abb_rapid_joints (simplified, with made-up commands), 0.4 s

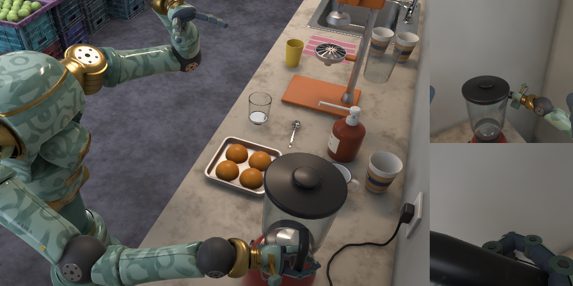R joints 55 6 -27 60 -147 21 -35, 655 -40 298, 92 39 -5, 15 -47 -87, 0, tips 0 5 92, 0 7 96. L joints 67 54 -1 132 -103 77 -62, 341 171 560, 83 -55 -7, -55 -83 -3, 83, tips 0 50 96, 0 -49 97. Torso joints 540. Camera 633 -431 908, -29 67 -69, 91 41 1
T_ROB_R: MoveAbsJ [55.0,6.4,-27.3,60.5,-147.4,20.7,-35.3], v10, fine, tool0;
T_ROB_R: g_MoveTo 0.0;
T_ROB_R: Set_thumb [0.0,4.7,92.1];
T_ROB_R: Set_index [0.0,7.0,95.8];
T_ROB_L: MoveAbsJ [66.6,54.1,-1.2,132.3,-102.8,77.5,-62.3], v10, fine, tool0;
T_ROB_L: g_MoveTo 83.2;
T_ROB_L: Set_thumb [0.0,49.7,96.4];
T_ROB_L: Set_index [0.0,-49.4,96.7];
Set_torso [540.0];

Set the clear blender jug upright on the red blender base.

T_ROB_R: MoveAbsJ [54.1,6.4,-26.7,61.3,-147.1,20.6,-34.7], v10, fine, tool0;
T_ROB_R: Set_thumb [0.0,22.7,77.1];
T_ROB_R: Set_index [0.0,-31.0,37.9];
T_ROB_L: MoveAbsJ [66.5,54.1,-1.2,132.3,-102.8,77.4,-62.3], v10, fine, tool0;
